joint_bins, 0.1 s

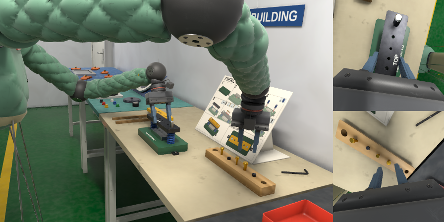R joints 99 59 -118 99 -88 64 -3, 788 -417 971, 6 6 -100, 67 -74 0, 34. L joints 46 29 -55 110 -112 89 -28, 684 -17 958, -3 -39 -92, -100 6 0, 56. Torso joints 780. Base. Camera 141 -1060 1315, 46 85 -26, 88 -46 4

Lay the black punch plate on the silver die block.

128 128 128 128 128 128 128 79 128 128 128 128 128 128 128 171 128 128 128 128
